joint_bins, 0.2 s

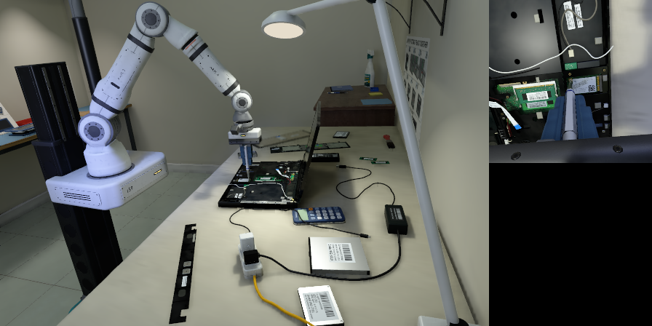R joints -26 32 112 0 36 108, 503 220 93, 0 0 -100, -99 -14 0, 11. Torso joints 454. Base. Camera 962 -798 505, -39 85 -35, 92 39 -9

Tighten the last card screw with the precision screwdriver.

128 127 130 128 127 37 0 128 128 128 128
